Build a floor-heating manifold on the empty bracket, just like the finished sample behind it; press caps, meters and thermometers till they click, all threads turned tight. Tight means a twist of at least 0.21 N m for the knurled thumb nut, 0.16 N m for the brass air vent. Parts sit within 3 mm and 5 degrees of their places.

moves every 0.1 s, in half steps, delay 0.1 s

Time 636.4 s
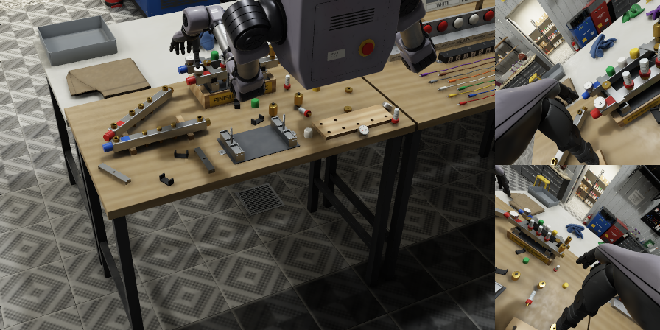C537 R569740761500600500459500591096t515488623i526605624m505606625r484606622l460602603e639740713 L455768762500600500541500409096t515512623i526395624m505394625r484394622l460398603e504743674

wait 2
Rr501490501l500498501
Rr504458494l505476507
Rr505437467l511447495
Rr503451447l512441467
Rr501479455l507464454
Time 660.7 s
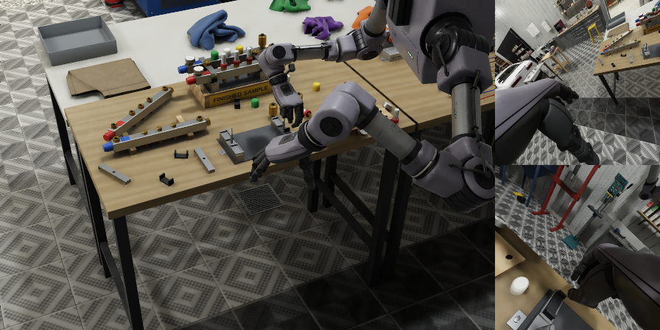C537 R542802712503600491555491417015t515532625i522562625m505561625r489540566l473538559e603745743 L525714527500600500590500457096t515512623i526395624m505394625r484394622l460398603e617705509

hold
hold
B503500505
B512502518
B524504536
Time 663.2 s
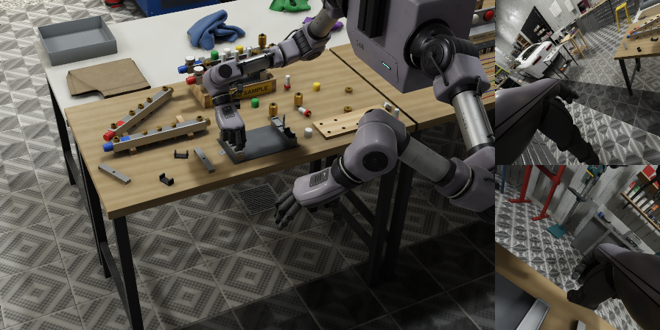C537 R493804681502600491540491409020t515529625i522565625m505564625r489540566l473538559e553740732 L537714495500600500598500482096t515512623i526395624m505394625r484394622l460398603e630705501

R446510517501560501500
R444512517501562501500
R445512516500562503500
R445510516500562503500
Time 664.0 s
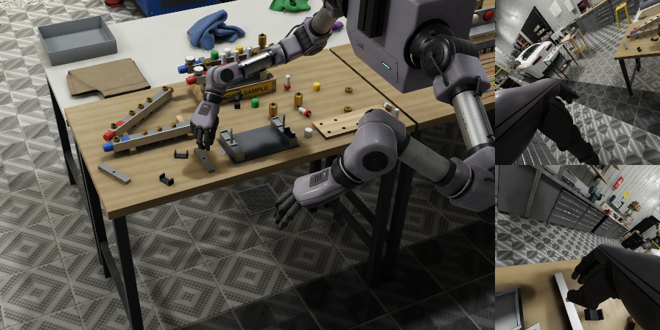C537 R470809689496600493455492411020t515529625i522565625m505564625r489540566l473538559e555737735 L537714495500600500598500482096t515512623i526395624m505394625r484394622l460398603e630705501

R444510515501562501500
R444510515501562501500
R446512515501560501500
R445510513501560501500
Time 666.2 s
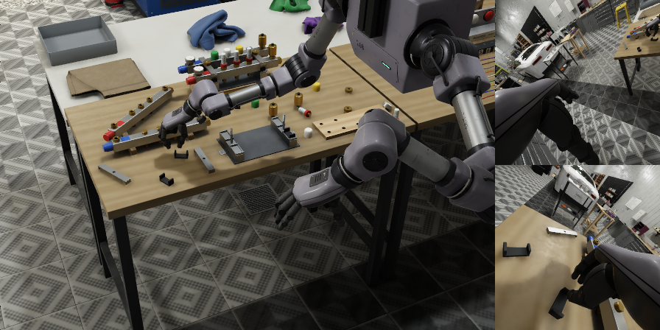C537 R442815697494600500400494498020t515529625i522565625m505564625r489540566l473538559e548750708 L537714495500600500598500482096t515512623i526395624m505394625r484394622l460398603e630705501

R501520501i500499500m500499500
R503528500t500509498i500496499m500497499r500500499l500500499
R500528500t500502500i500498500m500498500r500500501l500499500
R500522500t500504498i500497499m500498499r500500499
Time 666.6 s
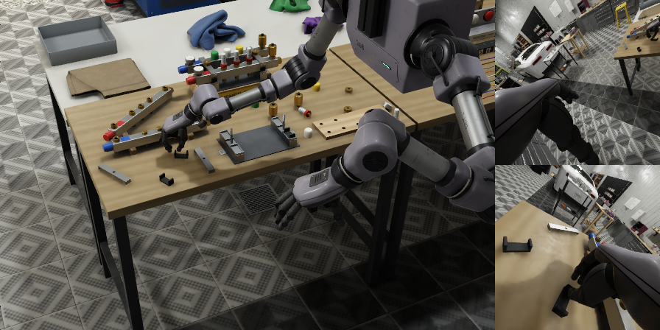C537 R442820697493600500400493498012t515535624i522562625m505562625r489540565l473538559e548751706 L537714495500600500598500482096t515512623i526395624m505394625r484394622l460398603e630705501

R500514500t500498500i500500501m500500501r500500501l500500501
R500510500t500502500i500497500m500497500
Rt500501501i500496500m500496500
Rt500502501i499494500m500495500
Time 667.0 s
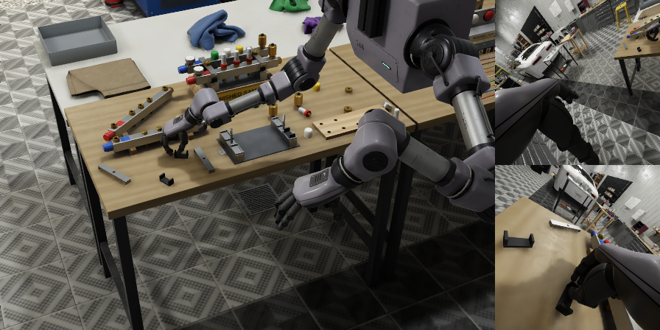C537 R442823697493600501400493498011t515535624i522561626m505561625r489540566l473537560e547751704 L537714495500600500598500482096t515512623i526395624m505394625r484394622l460398603e630705501

Rt500503500m500496500
Rt500504500i500495500m500496500
Rt500501500m500495500
Rt500503499i500497499m500499499
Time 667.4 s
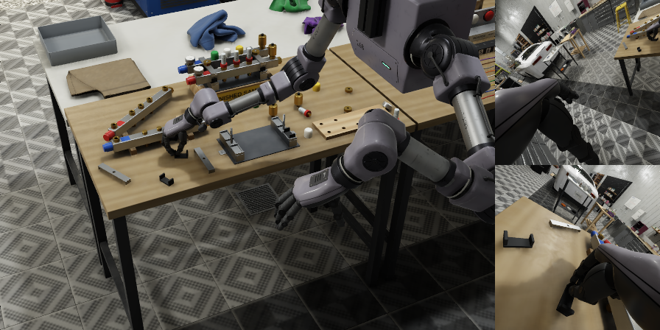C537 R442823697493600501400493498003t515537625i521555626m505555625r489540566l473538560e547751704 L537714495500600500598500482096t515512623i526395624m505394625r484394622l460398603e630705501

Rt501510497i500495498m500497498r500500498l500500498
Rt502517494i499493497m500495497r500500497
Rt502518493i499491496m500493496r500500497l500500497
Ri499490496m500492496r500500497
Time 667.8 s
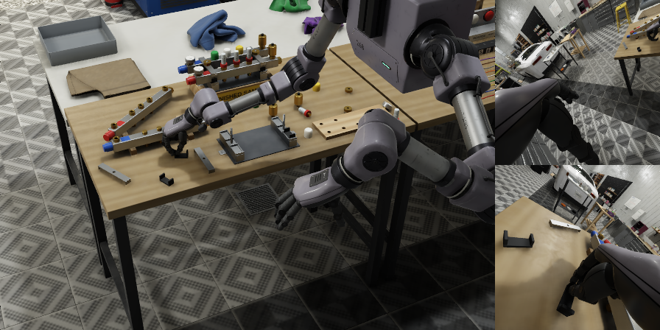C537 R442823697493600501400493498001t515539624i521554626m505554625r489540564l473538558e547751704 L537714495500600500598500482096t515512623i526395624m505394625r484394622l460398603e630705501

R500498500r500500497l500500498
R500494500r500500497l500500498
R503486503501504499500r500500497l500500498
R510472507501508499500
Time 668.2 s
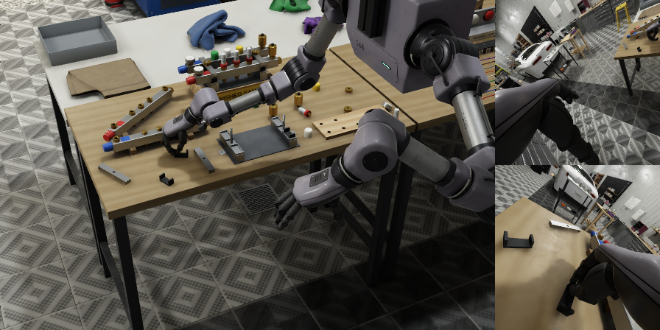C537 R442822697493600501400493499000t515539624i521554625m505554625r489540560l473538555e547751704 L537714495500600500598500482096t515512623i526395624m505394625r484394622l460398603e630705501

R524464513503518497500m500493497r500501497l500501498
R541464524506532494500
R553470532506544491500
R561478538506552491500r500501499l500501498
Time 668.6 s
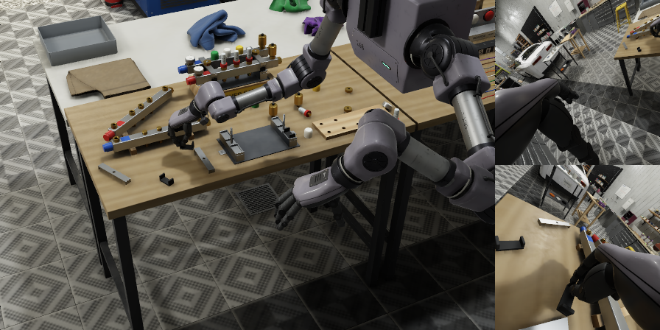C537 R449815701496600504401496516000t515539624i521554626m505554625r488541557l473539553e552752708 L537714495500600500598500482096t515512623i526395624m505394625r484394622l460398603e630705501

R567482540507556490500
R567486540506556489500
R565488542506554489500r500502499l500501499
R565488542504554487500
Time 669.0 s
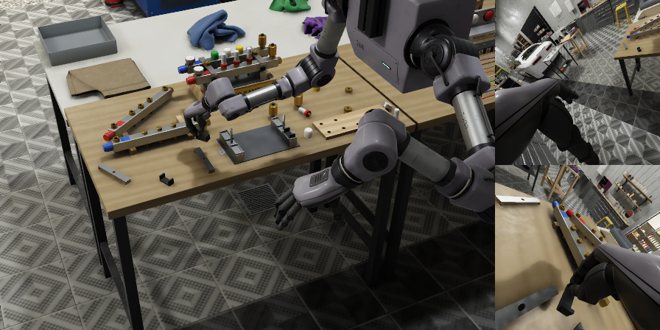C537 R462811710505600507415501553000t515539624i521554626m505554625r488542556l472539551e560752711 L537714495500600500598500482096t515512623i526395624m505394625r484394622l460398603e630705501

R568490542503556486500
R565492542501556487500
R558498538503548489500
R544508529501536490500
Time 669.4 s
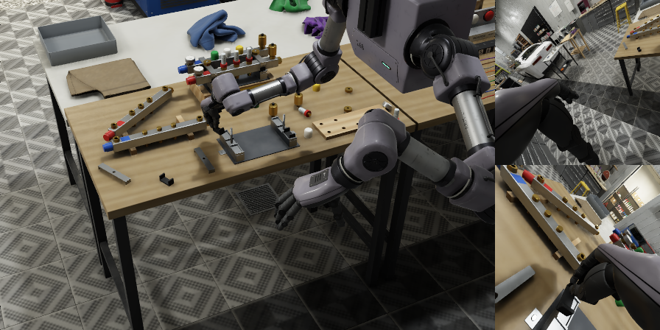C537 R477809718516599504442506581000t515539624i521554626m505554625r488543556l472540551e563751715 L537714495500600500598500482096t515512623i526395624m505394625r484394622l460398603e630705501

R528514520500526492500
R514514511
R504510501499504499500
hold
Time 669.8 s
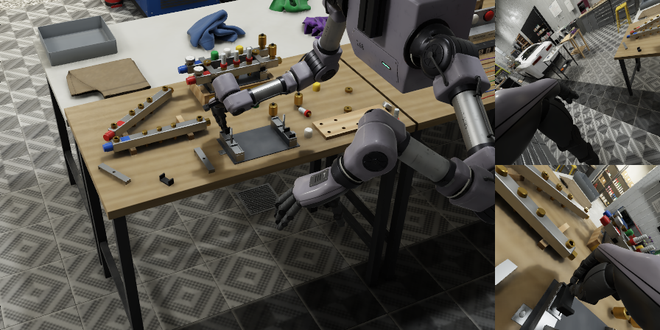C537 R482811722520598502455507589000t515539624i521554626m505554625r488543556l472540551e563750717 L537714495500600500598500482096t515512623i526395624m505394625r484394622l460398603e630705501

hold
R500500500501500499500
hold
R500500500
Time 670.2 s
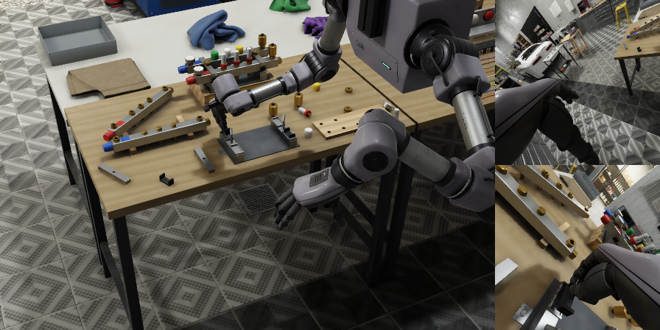C537 R482811721521598502456508589000t515539624i521554626m505554625r488543556l472540551e563751716 L537714495500600500598500482096t515512623i526395624m505394625r484394622l460398603e630705501

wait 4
R500502500499500501500
R501506501
R501510501500498503500
R501512499
R501512499
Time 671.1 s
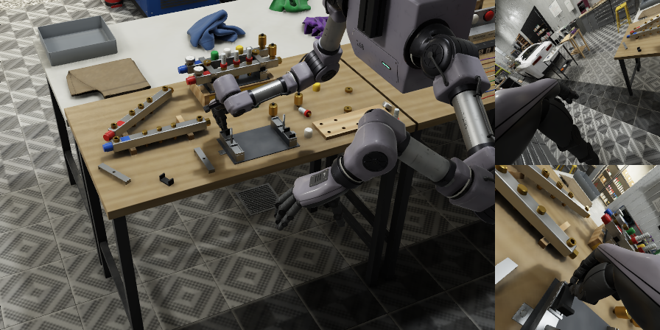C537 R482812722520598501455508589000t515539624i521554626m505554625r488543556l472540551e564751716 L537714495500600500598500482096t515512623i526395624m505394625r484394622l460398603e630705501

R496506501
R493502504500500503500
R499502501503500514500
R507502499507502527500
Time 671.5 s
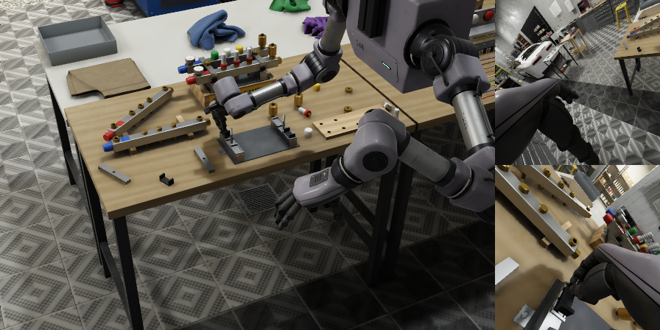C537 R482814722519598502455507589000t515539624i521554625m505554625r488543556l472540551e564751716 L537714495500600500598500482096t515512623i526395624m505394625r484394622l460398603e630705501

R511504497510500532500
R510506498509500531500
R507508499504500518500
R503508500
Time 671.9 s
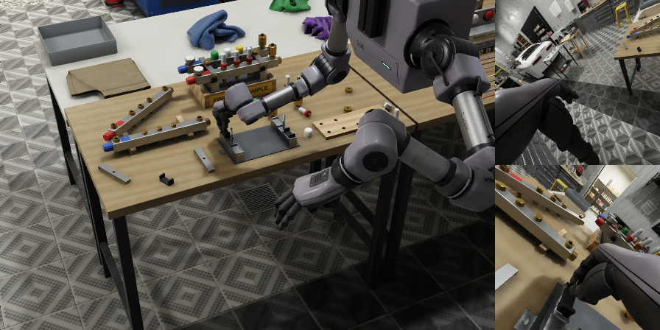C537 R483815722499600507455493589000t515539624i521554625m505554625r488543556l472540551e573752715 L537714495500600500598500482096t515512623i526395624m505394625r484394622l460398603e630705501

R500510500
R501512499
R500500500500500500500
hold
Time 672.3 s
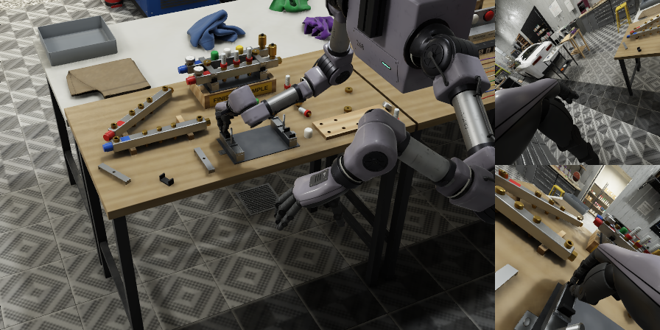C537 R483815722495600508456491589000t515539624i521554625m505554625r488543556l472540551e574752714 L537714495500600500598500482096t515512623i526395624m505394625r484394622l460398603e630705501

R501500501
hold
hold
hold
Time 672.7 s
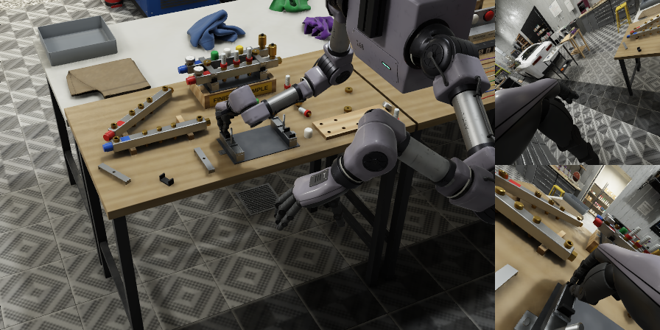C537 R483815722495600508456491589000t515539624i521554625m505554625r488543556l472540551e574752715 L537714495500600500598500482096t515512623i526395624m505394625r484394622l460398603e630705501

R501502501t502512496i499493497m500495497
Rt501503499i500498499m500498499
Rt500499500i500501500m500501500
hold
Ri500501500m500501500
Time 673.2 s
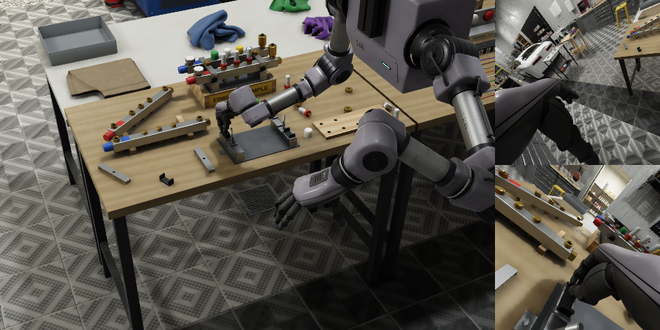C537 R483815722495600508456491589003t515537624i521555626m505555625r488543556l472540551e575752715 L537714495500600500598500482096t515512623i526395624m505394625r484394622l460398603e630705501

Rt500499500i500501500m500501500
R500498500t500497500i500503500m500503500
R500492500t500494500i501506500m500505500r500498503l500499503
R500478500m500505500r500497506l501498505
R499464499t500498500r500497506l501498506
R493454493500498500500i500501500r500499506l500499505
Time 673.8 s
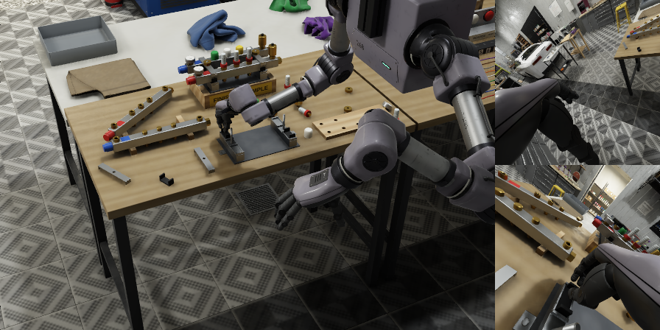C537 R483813722495600508456491589013t515532624i522561625m505560625r488541559l473539554e575751716 L537714495500600500598500482096t515512623i526395624m505394625r484394622l460398603e630705501

R483450483499496499500t500499500i500502500m500502500r500500504
R467464465499492499500t500498500i500503500m500503500r500500503l500500502
R451484447499488499500r500500502
R443504433500484500500
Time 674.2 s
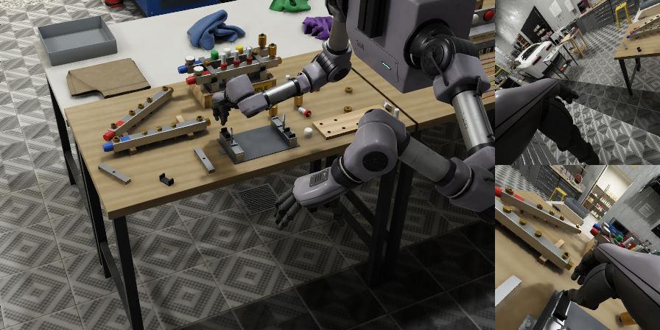C537 R481805719496600508454491588016t515531624i522563625m505562625r489540565l473538558e572751716 L537714495500600500598500482096t515512623i526395624m505394625r484394622l460398603e630705501

R437512427500482500500t500499500
R437516427499482499500
R433516426499482499500
R434518424500482500500
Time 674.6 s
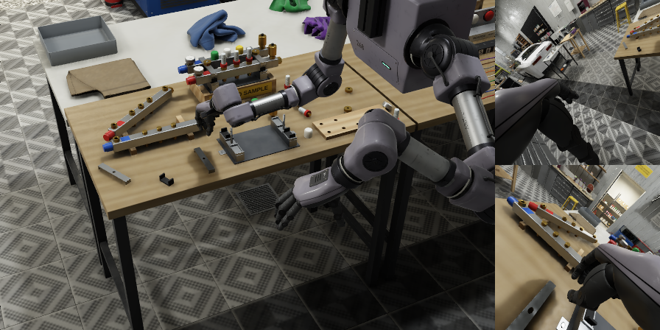C537 R469806705496600507444492582020t515530624i522565626m505564625r489540566l473538559e563756700 L537714495500600500598500482096t515512623i526395624m505394625r484394622l460398603e630705501

R436518426500482500500
R436518426499482501500
R433516426499482501500
R434518424499482499500
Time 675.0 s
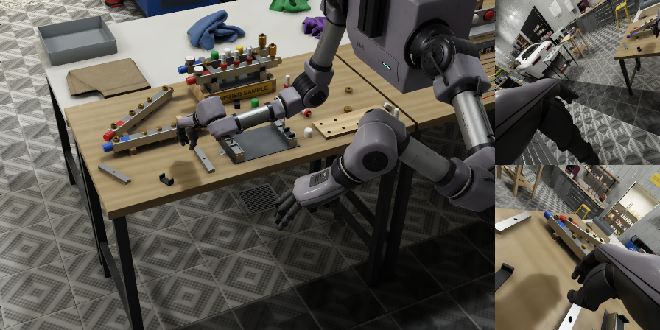C537 R453810687496600506432493573020t515529624i522565626m505564625r489540566l473538559e552756685 L537714495500600500598500482096t515512623i526395624m505394625r484394622l460398603e630705501

R437516427499482499500
R441516434499484501500
R450516442499486501500
R467514462
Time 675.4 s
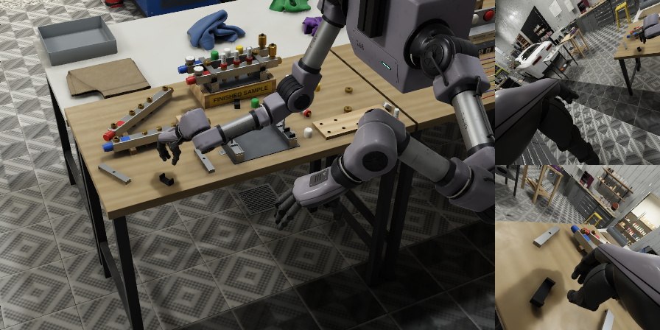C537 R439813672496600505423494564020t515529624i522565626m505564625r489540566l473538559e539751673 L537714495500600500598500482096t515512623i526395624m505394625r484394622l460398603e630705501

R483508480500496500500
R494504494500498500500
hold
hold
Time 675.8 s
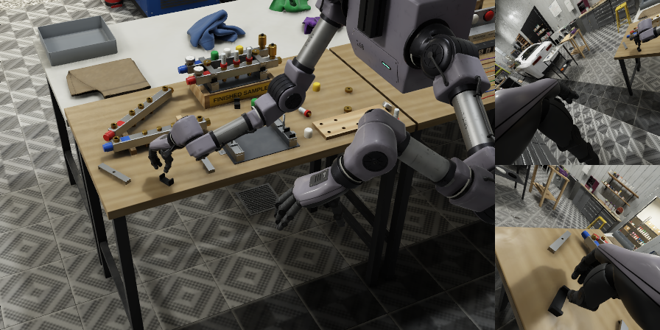C537 R435815667496600505421494560020t515529624i522565626m505564625r489540566l473538559e533748669 L537714495500600500598500482096t515512623i526395624m505394625r484394622l460398603e630705501

hold
hold
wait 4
R500504500
R500510500t500501500i500498500m500499500
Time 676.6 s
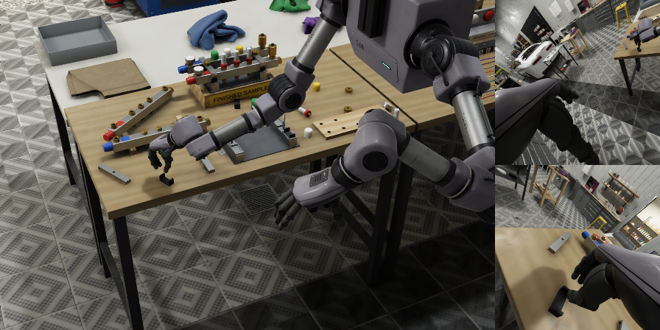C537 R435815667496600504421494560020t515529624i522565626m505564625r489540566l473538559e533748669 L537714495500600500598500482096t515512623i526395624m505394625r484394622l460398603e630705501

R499520499i500499500m500500501
R497528500t501506499i500497499m500498499r500500499
R499528499499498501500t500501500i500498500m500499500r500499500
R500520500t500503500i500496500m500496500r500500501
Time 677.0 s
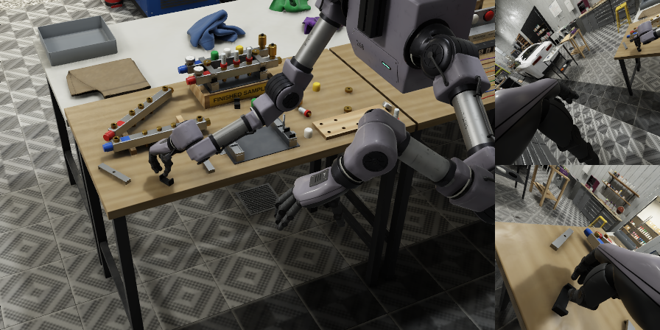C537 R434819667496600504421494560017t515531624i522563625m505563625r489540566l473538559e531747668 L537714495500600500598500482096t515512623i526395624m505394625r484394622l460398603e630705501

R501516501t499502501i500496501m500496501r500500501
Rt500503500i500495500m500495500
R499504499t500504500i499494500m500495500
Rt500505500i499493500m500495500
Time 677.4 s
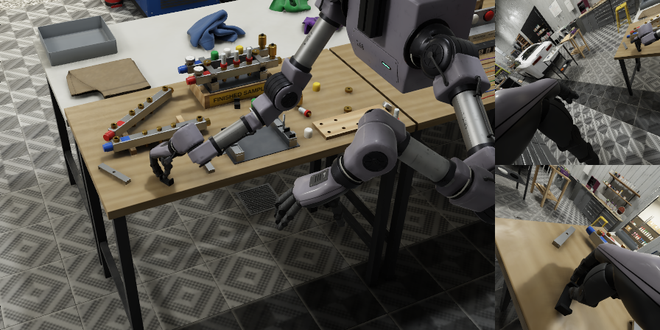C537 R434823667495600504420494560008t515535624i521557626m505558625r489540566l473538559e530746668 L537714495500600500598500482096t515512623i526395624m505394625r484394622l460398603e630705501

R500500500m500495500
Rt500501500i500496499m500499500
Rt501507497i500494497m500497498r500500498l500500499
Rt502515494i499492496m500495496r500500497l500500497
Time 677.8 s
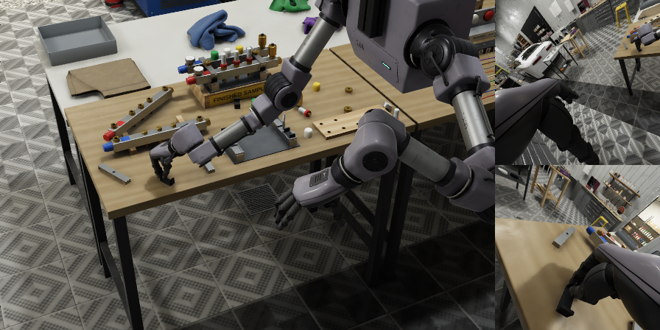C537 R434823667495600504420494560003t515536625i521553626m505554626r489540566l473538559e530746668 L537714495500600500598500482096t515512623i526395624m505394625r484394622l460398603e630705501

Rt502518493i499491496m500493496r500500497
Rr500500497l500500498
Ri499490496r500500497l500500498
R500498500r500500497l500500498
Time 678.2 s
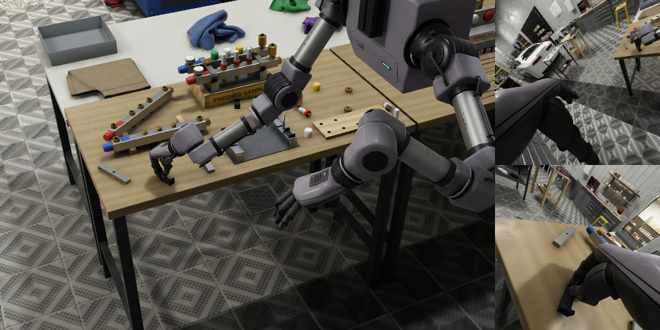C537 R434823667495600504420494560000t515538624i521553626m505554625r489540562l473538556e530746668 L537714495500600500598500482096t515512623i526395624m505394625r484394622l460398603e630705501

R500494500r500500497l500500498
R500482500
R500472500r500501497l500501498
R501460499
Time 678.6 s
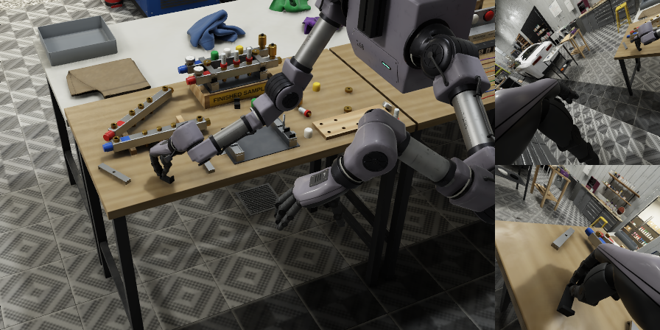C537 R434820667495600504420494560000t515538624i521553626m505554625r489540559l473538554e531746668 L537714495500600500598500482096t515512623i526395624m505394625r484394622l460398603e630705501

R501450499
R500450500t503516494r500501499l500501498
R499456501
R499468501
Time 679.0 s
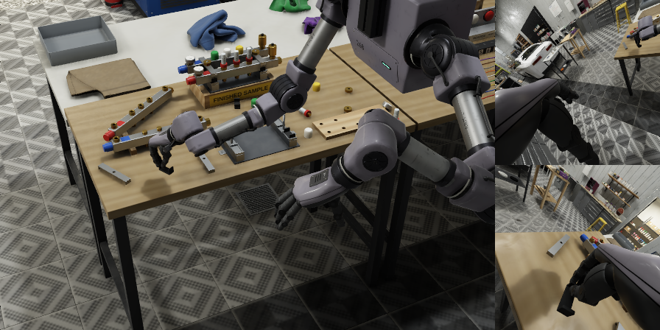C537 R434812666495600504420494560000t515538624i521553626m505554625r488541557l473539552e535748670 L537714495500600500598500482096t515512623i526395624m505394625r484394622l460398603e630705501

R500482500r500501499l500501500
R500494500
R500498500
hold
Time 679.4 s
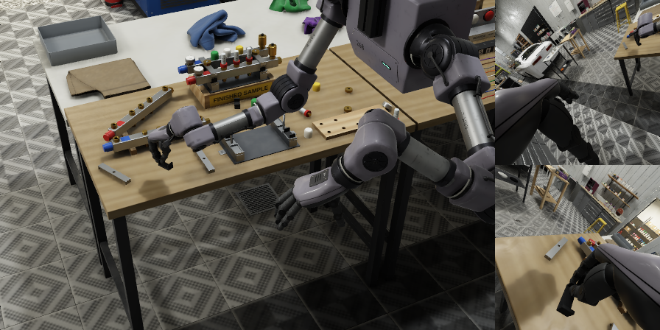C537 R434807667495600504420494560000t515538624i521553626m505554625r488543556l472540551e535749670 L537714495500600500598500482096t515512623i526395624m505394625r484394622l460398603e630705501

hold
B500500499
B497500490
B491499473
B484498455
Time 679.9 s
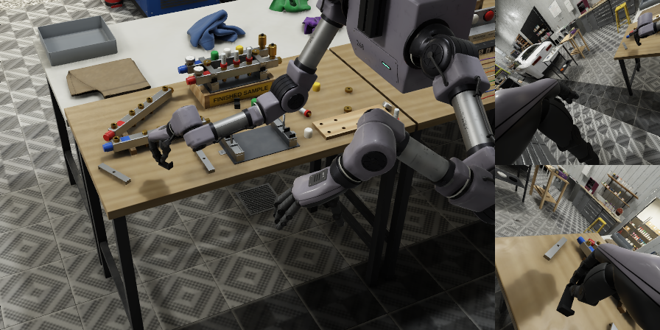C537 R435807668495600504421494561000t515538624i521553626m505554625r488543556l472540551e536749671 L535714495500600500598500481096t515512623i526395624m505394625r484394622l460398603e629705501

B480498442
B479499439
R500500497 B480499443
B483499451
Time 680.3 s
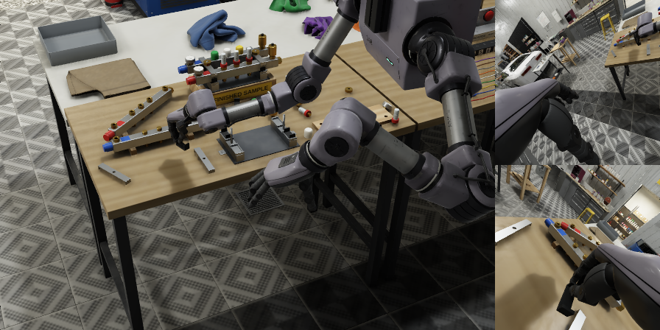C537 R448807697496600504431494572000t515538624i521553626m505553625r488543556l472540551e549749684 L522714511500600500594500466096t515512623i526395624m505394625r484394622l460398603e615706503

B489499467
hold
hold
hold
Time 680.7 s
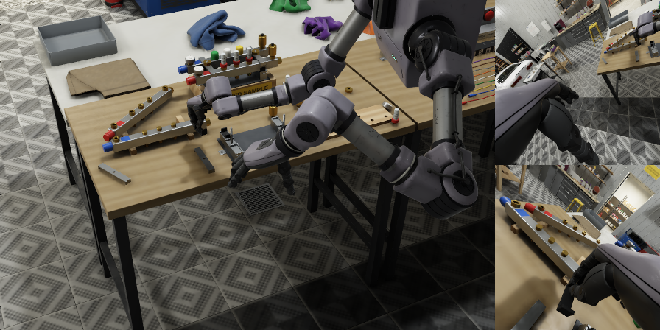C537 R461807716496600505438494579000t515538624i521553626m505553625r488543556l472540551e559749692 L514714523500600500590500456096t515512623i526395624m505394625r484394622l460398603e605706505

hold
hold
hold
R509498503
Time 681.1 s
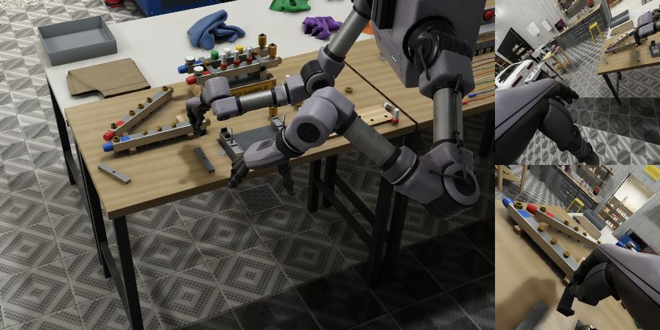C537 R460807714496600505438494578000t515538624i521553626m505553625r488543556l472540551e558749692 L514714522500600500590500457096t515512623i526395624m505394625r484394622l460398603e606705505

R520498508500502497500
R545496519500506494500
R565492528501508493500
R587494535501510493500
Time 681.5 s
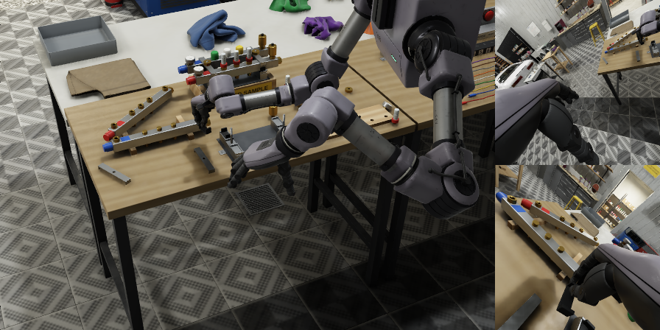C537 R466806717499600505440495580000t515538624i521553626m505553625r488543556l472540551e562751693 L514714522500600500590500457096t515512623i526395624m505394625r484394622l460398603e606705505

R594494539500510492500
R597496542500510489500m500495498
R599500542500510489500
R598504540500512489500
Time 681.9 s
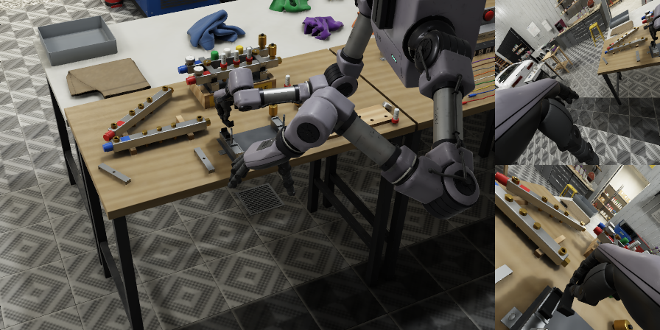C537 R486805725505600505446499584000t515538624i521553626m505554625r488543556l472540551e577756700 L514714522500600501590500457096t515512623i526395624m505394625r484394622l460398603e606705505

R597506542500512489500
R597508542500512489500
R598508540500510489500
R598510540498510490500
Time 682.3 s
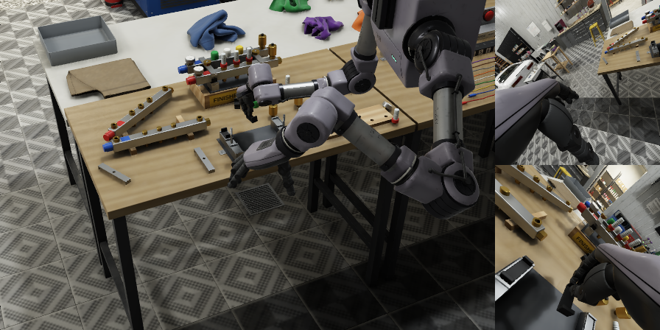C537 R507806734513599504453502588000t515538624i521553626m505554625r488543556l472540551e593757709 L514714522500600501590500457096t515512623i526395624m505394625r484394622l460398603e606705505

R591512539498510490500
R577516533500510492500
R558520524499508493500
R531518514
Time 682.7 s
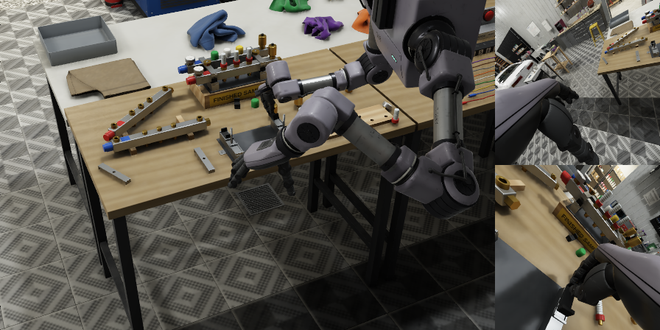C537 R525809741519598503460505591000t515538624i521553626m505554625r488543556l472540551e607754719 L514714522500600501590500457096t515512623i526395624m505394625r484394622l460398603e606705505

R513514507
R504506501501500499500
hold
R500500500
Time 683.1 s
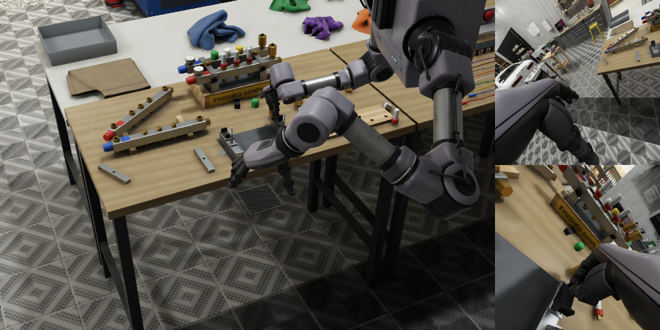C537 R529811742520598502461506592000t515538624i521553626m505554625r488543556l472540551e610753721 L514714522500600500590500457096t515512623i526395624m505394625r484394622l460398603e606705505

hold
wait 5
R499502499
R497508500497500500500
R497510500494498500500
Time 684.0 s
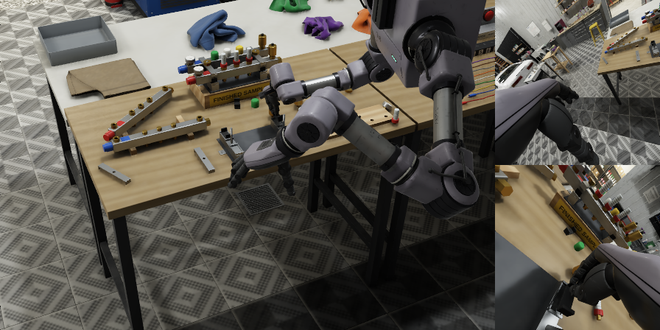C537 R528812742520598502461506592000t515538624i521553626m505554625r488543556l472540551e610753721 L514714522500600500590500457096t515512623i526395624m505394625r484394622l460398603e606705505

R499510501
R499510501
R494508500
R493504501500500503500
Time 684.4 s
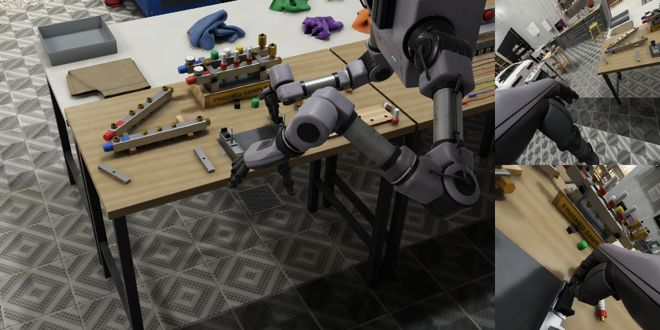C537 R528814742521598500460508591000t515538624i521553626m505554625r488543556l472540551e610753721 L514714522500600500590500457096t515512623i526395624m505394625r484394622l460398603e606705505

R499500501503500514500
R506502500507500527500
R510504498509500531500
R510504498509500531500
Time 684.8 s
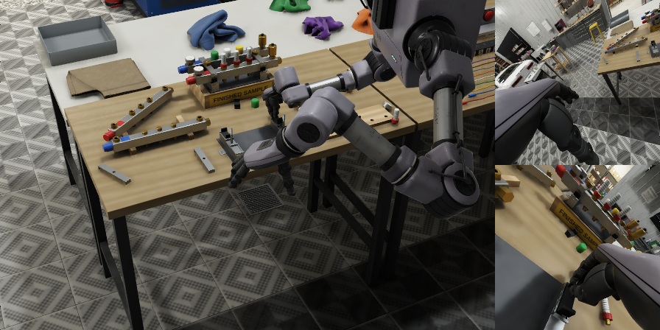C537 R528815743508600503459500591000t515538624i521553625m505554625r488543556l472540551e614752721 L514714522500600500590500457096t515512623i526395624m505394625r484394622l460398603e606705505

R506506497504500518500
R504510499501500507500
R500512500
R501512499
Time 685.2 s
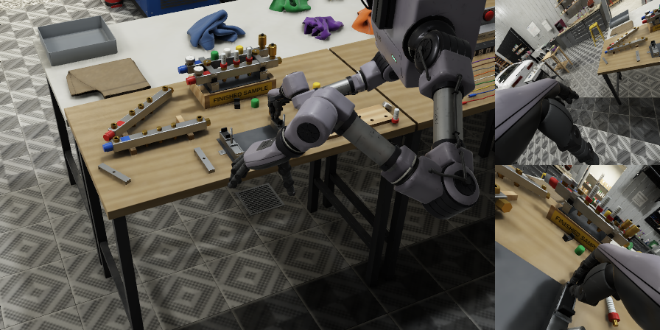C537 R528816742497600506460493591000t515538624i521553625m505553624r488543556l472540551e620751719 L514714522500600500590500457096t515512623i526395624m505394625r484394622l460398603e606705505

R500500500
hold
hold
hold
